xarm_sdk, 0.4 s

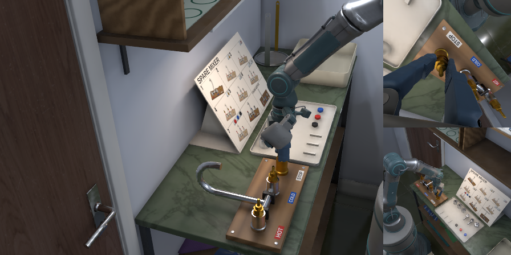R 394 210 88, -8 4 -100, -83 55 9, 24. Base. Camera -363 1015 924, 70 -45 -55, -58 -81 -8
arm.set_servo_cartesian([394.5, 209.6, 88.0, 175.1, -0.8, -123.6])
arm.set_gripper_position(231)
base.move(0.0, 0.0, 0.0)

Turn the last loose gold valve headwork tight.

arm.set_servo_cartesian([406.1, 215.6, 87.7, 176.2, -0.1, -178.4])
arm.set_gripper_position(0)
